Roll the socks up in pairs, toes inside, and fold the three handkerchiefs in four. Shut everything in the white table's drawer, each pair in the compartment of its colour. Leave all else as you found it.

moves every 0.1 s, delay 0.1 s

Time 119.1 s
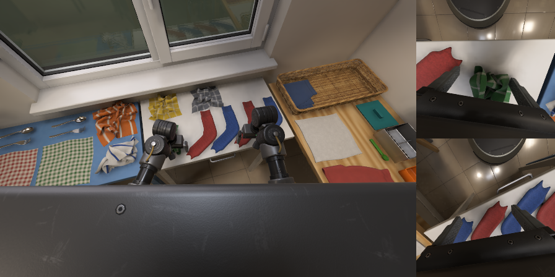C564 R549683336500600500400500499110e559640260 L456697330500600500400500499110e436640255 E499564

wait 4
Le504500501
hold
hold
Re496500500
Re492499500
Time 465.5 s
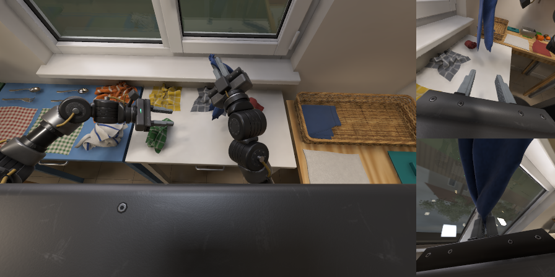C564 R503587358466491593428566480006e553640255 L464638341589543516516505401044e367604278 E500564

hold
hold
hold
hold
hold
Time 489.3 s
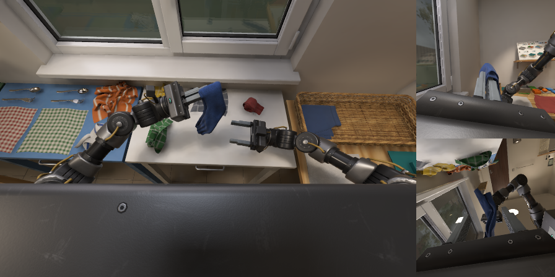C564 R520644329401491512488499401070e620616271 L499596339593466516525524406004e395626276 E500564

hold
hold
hold
hold
hold
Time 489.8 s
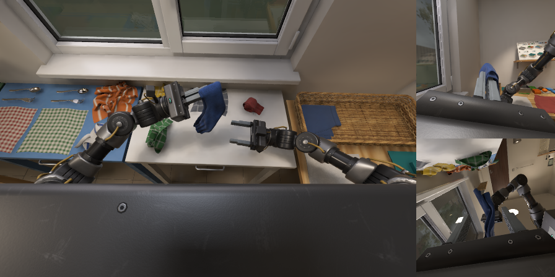C564 R520644329401491512488499401070e620616271 L499596339593466516525524406004e395626276 E500564

hold
hold
hold
hold
hold
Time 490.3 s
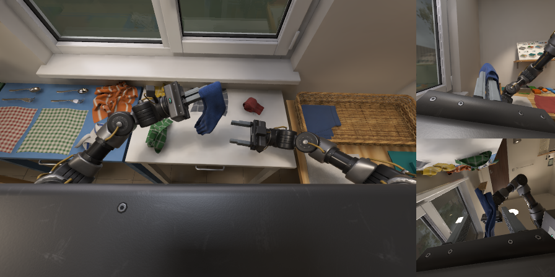C564 R520644329401491512488499401070e620616271 L499596339593466516525524406004e395626276 E500564

hold
hold
hold
hold
R499500500500500500506
R494500502501503501500
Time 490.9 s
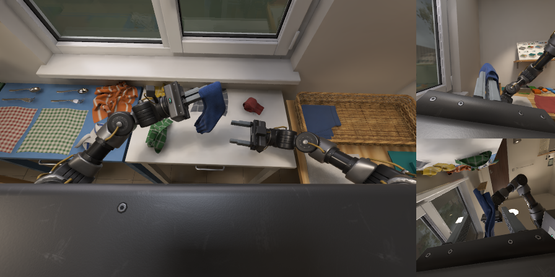C564 R520644329401491512488499401070e620616271 L499596339593466516525524406004e395626276 E500564

R487501505501506502516
R480501508501509504500
R475501510501511505510e479517492
R474502510501511505500e476519491
R475502510502511504504e474519490
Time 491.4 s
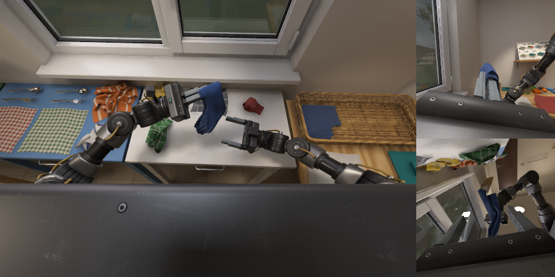C564 R512644333404486523476500403096e614622268 L499596339593466516525524406004e395626276 E500564

R480502508501509503500
R487501506501507503500
R494501503
hold
R500500500
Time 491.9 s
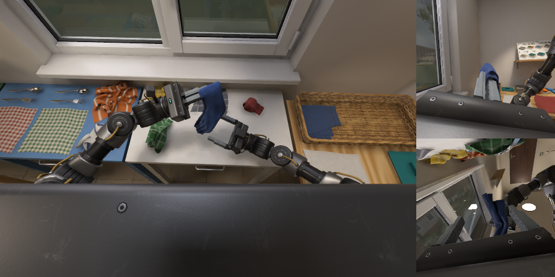C564 R503645336409479536463501407100e604629265 L499596339593466516525524406004e395626276 E500564

hold
hold
R494498498500500501500
R488496496500500502500
R482494495501500503500
R479493496501500503500
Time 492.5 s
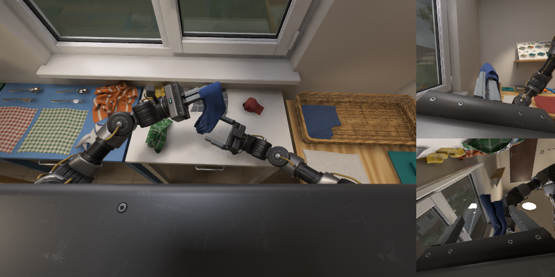C564 R499644335409478536463500407100e602630264 L499596339593466516525524406004e395626276 E500564

R477492499
R476493501500500502497
R477493504
R479494507
R484495508
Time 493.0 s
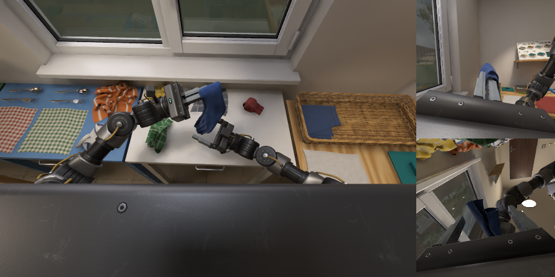C564 R488641335410474536463499407097e593633266 L499596339593466516525524406004e395626276 E500564

R489496506
R495498503
hold
hold
hold
hold
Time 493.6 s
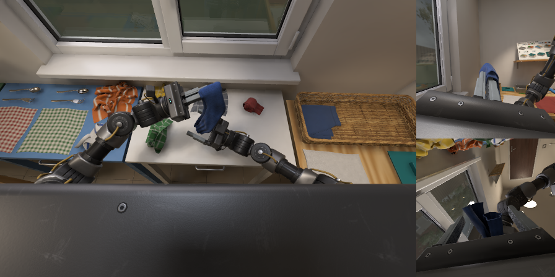C564 R483639338410474536463499407097e589634269 L499596339593466516525524406004e395626276 E500564

R499500500500500500495
hold
R500500500500500500495
hold
R500500500500500500495
hold
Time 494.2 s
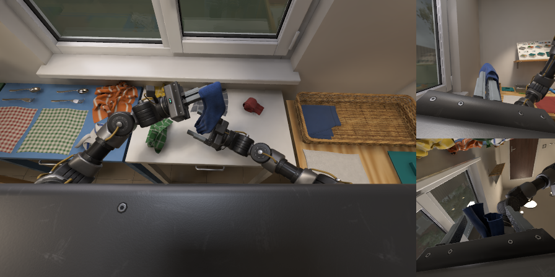C564 R483639338410474536463499407087e589634269 L499596339593466516525524406004e395626276 E500564

R500500499500500500495
hold
R500500500500500500495
hold
R500500500500500500495
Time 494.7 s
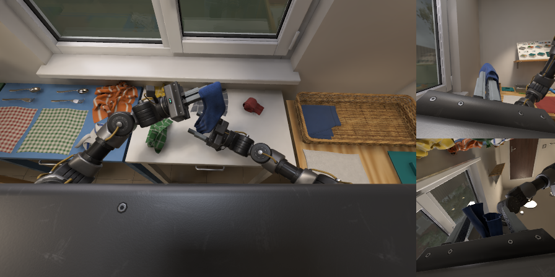C564 R483639338410474536463499407072e589634269 L499596339593466516525524406004e395626276 E500564

hold
R500500500500500500495
hold
R500499500501500500495
hold
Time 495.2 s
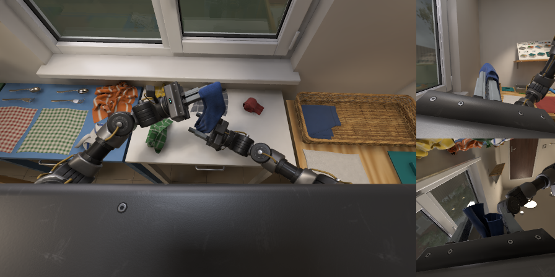C564 R483639338410474536463499407062e589634269 L499596339593466516525524406004e395626276 E500564

R500500500500500500495
hold
hold
hold
R500500499500500500495
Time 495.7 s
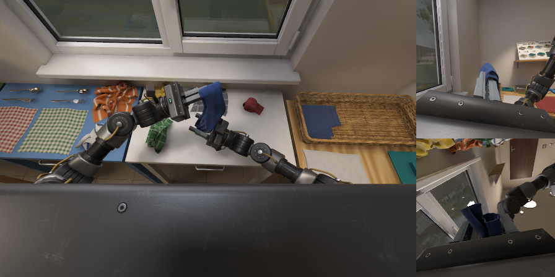C564 R483639338410474536463500407052e589634269 L499596339593466516525524406004e395626276 E500564

hold
R500500500500500500495
hold
R500500500500500500495
hold
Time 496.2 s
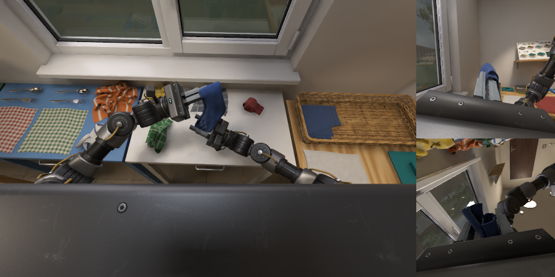C564 R483639338410474536463500407042e589634269 L499596339593466516525524406004e395626276 E500564

R500500500500500500495
hold
R500500500500500500495
hold
R500499500500500500495
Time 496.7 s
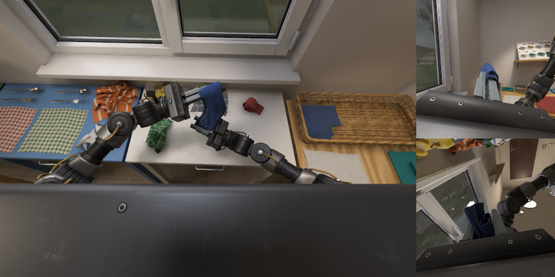C564 R483639338410474536463500407027e589634269 L499596339593466516525524406004e395626276 E500564

hold
R501500500500500500495
hold
R500500500500500500495
hold
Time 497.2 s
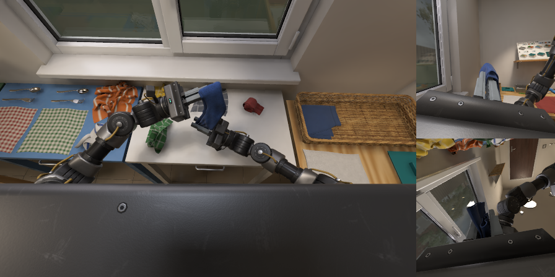C564 R483639338410474536463500407017e589634269 L499596339593466516525524406004e395626276 E500564

R500500499500500500497
hold
R500500500500500500497
hold
hold
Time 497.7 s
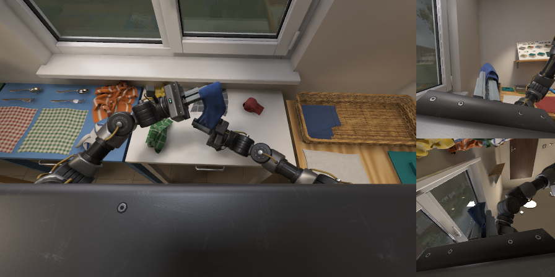C564 R483639338410474536463500407005e589634269 L499596339593466516525524406004e395626276 E500564

hold
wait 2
R501500499500498498500 L501500500500500501500
R502501498499495496500 L501500500500500502500
R504502497499492493500 L501500500500500503500
R505502496499490492500 L501500500500500504500
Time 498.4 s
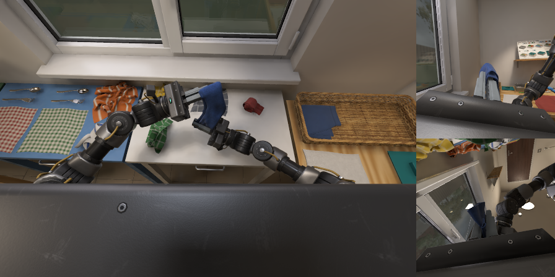C564 R484639337408478532467500405005e591633271 L499596339593468516525525406004e395626277 E500564

R505502496499489492500 L501500500500500504500
R505503495499488492500 L501499500500499504500
R505503495499488492500 L501499500501499504500
R506503496499489491500 L501500500501500504500
R505502496499489491500 L501500500500500504500
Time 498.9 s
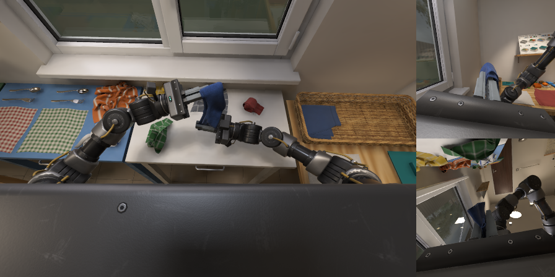C564 R486641335401493513487502401005e598625281 L500596339595474517524527407004e393624278 E500564

R506502496499489492500 L501500500500500504500
R506502495499489492500 L501500499500500504500
R506503496499489492500 L501500499500500503500
R504502497499491493500 L501499500500500503500
R503501497499494495500
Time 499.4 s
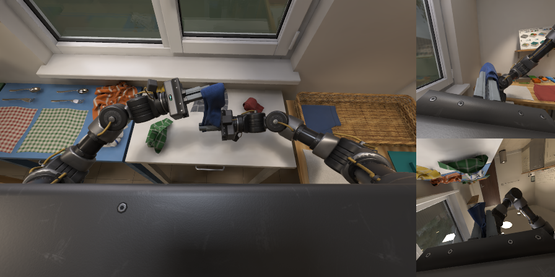C564 R489642333400508494506500400005e602617292 L500597339597481517522529407004e391623280 E500564

R502500498500497498500 L500499500500500501500
hold
hold
hold
hold
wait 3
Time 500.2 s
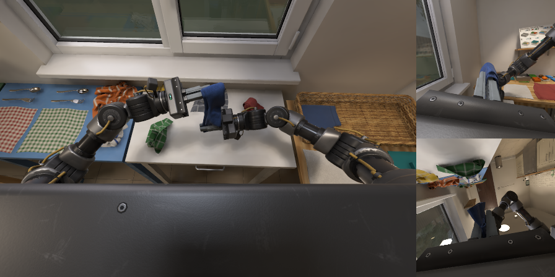C564 R490642332401510490510500401005e602614295 L500596339597482517522529407004e391622281 E500564

R499502500
R499505500
R499506500
R500506500 L500500500
R500506499
R500506499
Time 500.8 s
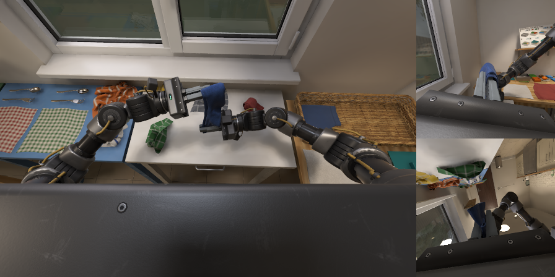C564 R490644333401510490510500401005e601615295 L500596339597482517522529407004e391622281 E500564

R499506500
R500499500
hold
hold
hold
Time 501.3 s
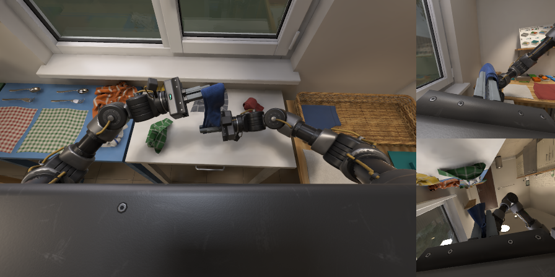C564 R490646332401510490510500401005e601615295 L500596339597482517522529407004e391622281 E500564

hold
L500500500
L500500500499500500500
R500500500 L501501500496501499500
L502501499492502498500
R501500500 L504502499488502497500
R502501500500499500500 L504502500485502497500
